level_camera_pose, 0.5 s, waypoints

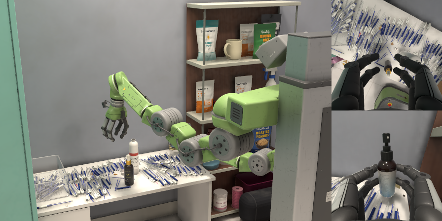R 41 762 2044, -54 9 83, 84 -1 55, 34, tips 19 -24 145, 18 26 146, -18 26 145, -18 -24 146. L -231 651 1760, -13 99 12, 68 0 74, 33, tips 18 24 147, 18 -25 147, -18 -24 147, -18 24 146. Camera 867, 0 29 96, 100 1 0
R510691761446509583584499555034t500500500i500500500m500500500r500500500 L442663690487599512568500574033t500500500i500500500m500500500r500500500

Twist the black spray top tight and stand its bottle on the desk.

R510700767448509585585499552019t500532485i500453474m500453474r500547473 L442663690488599512568500574034
